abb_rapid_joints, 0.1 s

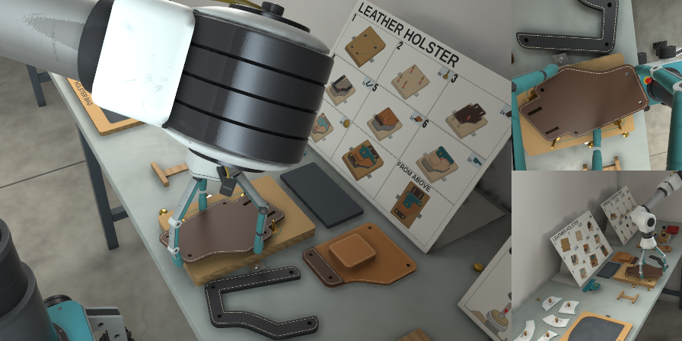R joints 82 52 -116 109 -105 65 105, 366 -204 37, -8 -3 -100, -74 67 4, 136, tips 0 -74 200, 62 36 200, -67 40 199. Torso joints 409. Base. Camera 133 -782 704, 36 67 -64, 88 -47 0
MoveAbsJ [81.9,51.6,-115.9,109.5,-104.7,65.0,104.5], vmax, fine, tool0;
g_MoveTo 136.2;
Set_thumb [0.0,-73.8,199.8];
Set_index [62.2,36.2,199.8];
Set_middle [-67.0,39.6,199.1];
Set_torso [409.0];
Set_base [0.0,0.0,0.0];

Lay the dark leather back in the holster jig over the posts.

MoveAbsJ [83.4,52.3,-115.3,111.1,-103.7,66.7,104.7], vmax, fine, tool0;
g_MoveTo 121.8;
Set_thumb [0.0,-64.5,200.9];
Set_index [51.8,30.4,200.7];
Set_middle [-52.5,29.7,201.0];
